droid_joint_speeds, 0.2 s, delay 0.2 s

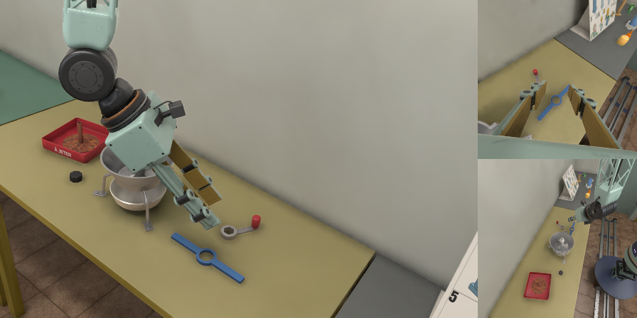R joints -12 46 142 -123 43 12, 622 -72 142, 38 -50 -77, -80 -60 -1, 61. Torso joints 166. Camera 71 -469 714, 71 44 -55, 59 -80 12

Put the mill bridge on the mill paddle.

[0.00, 0.19, -0.07, -0.03, 0.06, 0.17, 0.65, 0.000]
